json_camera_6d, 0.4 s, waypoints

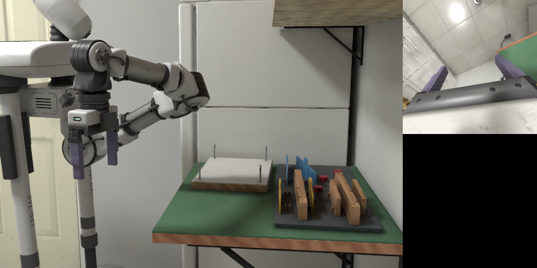R -216 66 1004, 1 98 18, 38 -17 91, 110. Base. Camera 1303, -1 -98 -18
{"arm": {"position": [-0.216, 0.066, 1.004], "rotation": [-0.925, -0.061, 0.375, 0.380, -0.171, 0.909], "gripper": 0.110}, "base": [0.000, 0.000, 0.000]}

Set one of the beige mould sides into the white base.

{"arm": {"position": [-0.216, 0.066, 1.005], "rotation": [-0.925, -0.062, 0.375, 0.380, -0.170, 0.909], "gripper": 0.110}, "base": [0.079, 0.005, 0.189]}
